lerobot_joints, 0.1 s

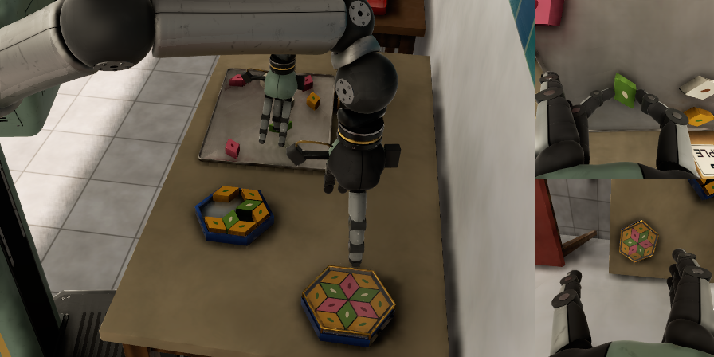R joints 128 29 -141 72 -73 40 34, 631 -341 1092, 0 0 -100, 0 100 0, 126, tips 0 -75 145, 23 74 147, 0 74 147, -23 74 147. L joints 99 37 -124 91 -61 8 38, 559 256 842, -1 -2 -100, 27 96 -2, 28, tips 0 24 145, 23 -93 137, 0 -21 146, -23 -88 140. Torso joints 739. Base. Camera 489 -1002 1741, 2 76 -65, 100 -3 0
{"right_j1.pos": 128.4, "right_j2.pos": 28.7, "right_j3.pos": -140.6, "right_j4.pos": 71.9, "right_j5.pos": -72.6, "right_j6.pos": 40.2, "right_j7.pos": 34.4, "right_grip.pos": 100, "right_thumb_x.pos": 0.0, "right_thumb_y.pos": -75.3, "right_thumb_z.pos": 145.1, "right_index_x.pos": 23.0, "right_index_y.pos": 73.6, "right_index_z.pos": 146.7, "right_middle_x.pos": 0.0, "right_middle_y.pos": 73.6, "right_middle_z.pos": 146.7, "right_ring_x.pos": -23.0, "right_ring_y.pos": 73.6, "right_ring_z.pos": 146.7, "left_j1.pos": 99.3, "left_j2.pos": 37.0, "left_j3.pos": -124.0, "left_j4.pos": 90.7, "left_j5.pos": -60.8, "left_j6.pos": 7.8, "left_j7.pos": 37.5, "left_grip.pos": 22, "left_thumb_x.pos": 0.0, "left_thumb_y.pos": 24.0, "left_thumb_z.pos": 145.0, "left_index_x.pos": 23.0, "left_index_y.pos": -92.8, "left_index_z.pos": 137.4, "left_middle_x.pos": 0.0, "left_middle_y.pos": -21.3, "left_middle_z.pos": 146.4, "left_ring_x.pos": -23.0, "left_ring_y.pos": -88.2, "left_ring_z.pos": 140.5, "t1.pos": 739.0, "forward.pos": 0.0, "left.pos": 0.0, "turn_left.pos": 0.0}

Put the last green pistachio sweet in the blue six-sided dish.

{"right_j1.pos": 128.4, "right_j2.pos": 28.8, "right_j3.pos": -140.6, "right_j4.pos": 71.9, "right_j5.pos": -72.6, "right_j6.pos": 40.2, "right_j7.pos": 34.4, "right_grip.pos": 100, "right_thumb_x.pos": 0.0, "right_thumb_y.pos": -75.3, "right_thumb_z.pos": 145.1, "right_index_x.pos": 23.0, "right_index_y.pos": 73.6, "right_index_z.pos": 146.8, "right_middle_x.pos": 0.0, "right_middle_y.pos": 73.6, "right_middle_z.pos": 146.8, "right_ring_x.pos": -23.0, "right_ring_y.pos": 73.6, "right_ring_z.pos": 146.8, "left_j1.pos": 101.8, "left_j2.pos": 37.5, "left_j3.pos": -122.9, "left_j4.pos": 93.7, "left_j5.pos": -63.0, "left_j6.pos": 8.4, "left_j7.pos": 37.7, "left_grip.pos": 10, "left_thumb_x.pos": 0.0, "left_thumb_y.pos": 19.3, "left_thumb_z.pos": 143.9, "left_index_x.pos": 23.0, "left_index_y.pos": -92.7, "left_index_z.pos": 137.5, "left_middle_x.pos": 0.0, "left_middle_y.pos": -13.3, "left_middle_z.pos": 144.2, "left_ring_x.pos": -23.0, "left_ring_y.pos": -92.8, "left_ring_z.pos": 136.9, "t1.pos": 739.0, "forward.pos": -0.1, "left.pos": 0.0, "turn_left.pos": 0.0}
